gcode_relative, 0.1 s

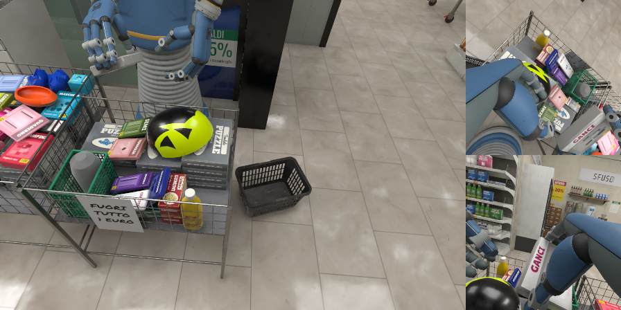R 703 52 1078, 45 39 -80, 88 -8 46, 154, tips 26 -21 195, 37 169 198, 7 164 200, -22 164 194. L 691 206 1075, 0 -84 -54, -56 -45 70, 68, tips 27 -28 198, 37 -122 199, 7 -122 199, -22 -123 194. Camera 1582 468 1644, -64 1 -77, -6 100 6

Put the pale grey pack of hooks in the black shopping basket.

T1 G91 G1 X0.0 Y0.0 Z0.0 A0.0 B0.0 C0.0 S147.3
T2 G91 G1 X3.7 Y-13.8 Z6.9 A-2.3 B1.6 C2.2 S68.9
